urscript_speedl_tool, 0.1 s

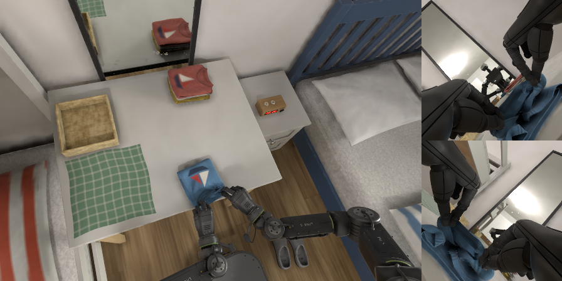R 185 899 189, -49 69 53, -54 -72 44, 0, tips 12 38 105, 21 37 104, 6 46 108, -8 36 47, -19 35 43. L 105 900 144, -19 70 69, 9 72 -69, 0, tips 16 -35 106, 21 -41 105, 7 -42 108, -8 -36 47, -18 -35 43. Base. Camera 1748, 14 91 39, 99 -15 0

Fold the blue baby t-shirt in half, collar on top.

speedl(in_tool([0.009, -0.037, 0.012, -0.06, -0.02, -0.01]), a=5) # right
rq_move(255) # right
set_thumb([0.000, 0.000, 0.000]) # right
set_index([0.000, 0.000, 0.000]) # right
set_middle([0.000, 0.000, 0.000]) # right
set_ring([0.000, 0.000, 0.000]) # right
set_little([0.000, 0.000, 0.000]) # right
speedl(in_tool([0.009, 0.032, 0.010, 0.06, -0.02, 0.01]), a=5) # left
rq_move(255) # left
set_thumb([0.000, 0.000, 0.000]) # left
set_index([0.000, 0.000, 0.000]) # left
set_middle([0.000, 0.000, 0.000]) # left
set_ring([0.000, 0.000, 0.000]) # left
set_little([0.000, 0.000, 0.000]) # left
set_base([0.000, 0.000, 0.00])
